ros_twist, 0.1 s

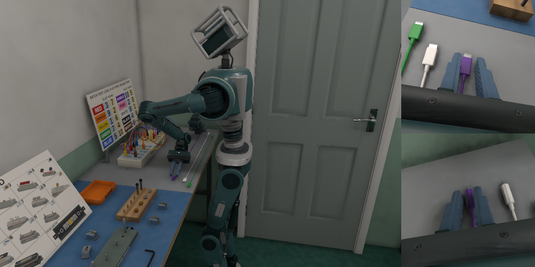R 248 -457 26, 1 -84 -54, -100 -1 -1, 17. L 243 164 28, 2 84 -55, 100 -2 1, 21. Base. Camera -149 1355 711, 20 -91 -36, -98 -21 0

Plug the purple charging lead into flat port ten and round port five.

right_twist: {linear: {x: 0.004, y: -0.003, z: -0.040}, angular: {x: 0.00, y: 0.00, z: 0.00}}
right_gripper: {position: 0.017}
left_twist: {linear: {x: 0.002, y: -0.003, z: -0.042}, angular: {x: 0.01, y: 0.00, z: -0.03}}
left_gripper: {position: 0.021}
cmd_vel: {linear: {x: 0.000, y: 0.000}, angular: {z: 0.00}}
